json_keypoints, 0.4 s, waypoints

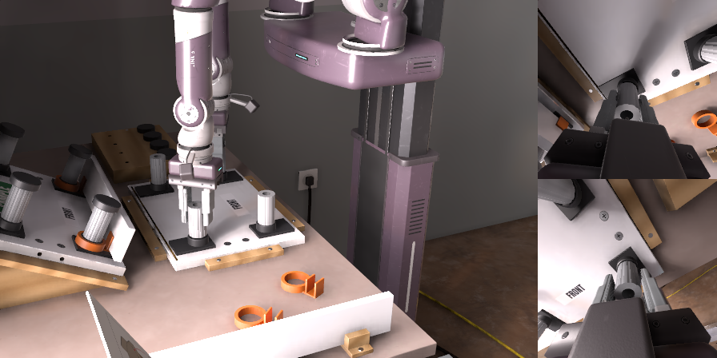R 269 -131 83, -1 0 -100, -43 -90 0, 44. L 421 159 82, 1 1 -100, -77 64 -1, 35. Base. Camera 772 1274 671, -38 -83 -40, -91 41 1
{"right": {"points": [270.4, -131.3, 203.0, 283.0, -102.4, 82.9, 255.8, -159.9, 83.1]}, "left": {"points": [418.9, 157.7, 201.5, 399.5, 176.0, 81.3, 441.7, 141.2, 81.7]}, "base": [0.0, 0.0, 0.000]}

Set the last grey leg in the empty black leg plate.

{"right": {"points": [270.3, -131.0, 202.5, 254.8, -102.6, 82.7, 283.6, -159.4, 82.4]}, "left": {"points": [418.7, 157.8, 201.1, 409.2, 192.0, 81.3, 430.9, 125.8, 81.0]}}
